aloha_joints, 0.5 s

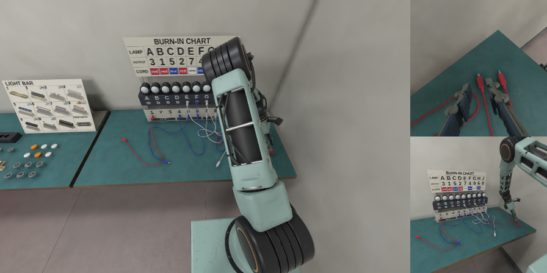R joints -15 53 -38 101 0 41 104, 457 -237 63, -23 -45 -86, -90 44 1, 30. Torso joints 356. Camera -3 130 708, 64 -4 -77, -6 -100 0
[-0.265, 0.927, -0.662, 1.759, 0.007, 0.722, 1.809, 0.22, 0.356]

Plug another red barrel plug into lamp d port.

[-0.261, 0.933, -0.659, 1.765, 0.009, 0.707, 1.806, 0.22, 0.356]
